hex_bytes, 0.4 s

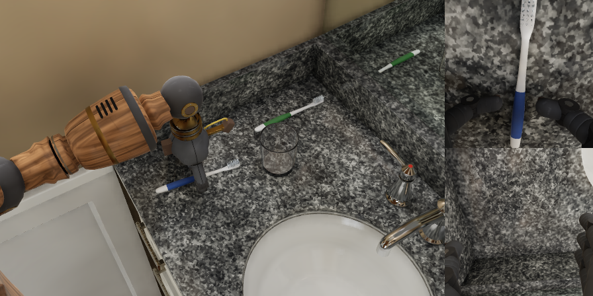R 433 677 145, 0 100 0, -48 0 88, 126, tips 0 -75 145, 23 74 147, 0 74 147, -23 74 147. L -109 866 633, 0 100 0, 35 0 -94, 33, tips 0 26 129, 23 -98 133, 0 -24 130, -23 -98 133. Camera 879, -5 77 63, 100 6 0

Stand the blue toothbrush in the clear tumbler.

8007FF8008008008000008008008008008008008008008008008008007FE7FD8A9800800800BC780080080080080080080080080080080C812
